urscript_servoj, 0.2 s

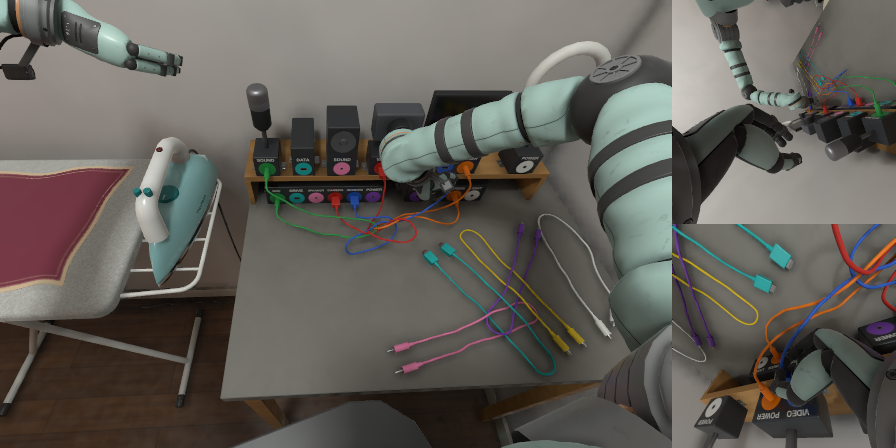R joints 89 59 -114 88 90 -92 -1, 503 -443 117, 6 -98 -19, 15 19 -97, 0, tips 14 30 90, 16 44 92, 6 38 52. L joints 84 32 -32 47 147 -100 -101, 637 47 380, 53 -66 -53, 78 63 0, 20, tips 13 -23 105, 18 -55 105, 4 -56 105. Torso joints 267. Base. Head -19 46. Camera 122 -27 607, 57 -22 -79, -32 -95 3
servoj([1.5468, 1.0295, -1.9905, 1.5351, 1.5726, -1.6097, -0.0162]) # right
rq_move(255) # right
set_thumb([0.014, 0.030, 0.090]) # right
set_index([0.016, 0.044, 0.092]) # right
set_middle([0.006, 0.038, 0.052]) # right
servoj([1.4599, 0.5562, -0.5541, 0.8140, 2.5649, -1.7487, -1.7650]) # left
rq_move(192) # left
set_thumb([0.013, -0.023, 0.105]) # left
set_index([0.018, -0.055, 0.105]) # left
set_middle([0.004, -0.056, 0.105]) # left
set_torso([0.267])
set_base([0.000, 0.000, 0.0000])
set_head([-0.3319, 0.8113])

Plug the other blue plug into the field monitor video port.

servoj([1.5301, 1.0273, -2.0124, 1.5587, 1.4740, -1.6042, -0.0526]) # right
set_thumb([0.015, 0.036, 0.088]) # right
set_index([0.017, 0.038, 0.089]) # right
rq_move(191) # left
set_index([0.018, -0.056, 0.106]) # left
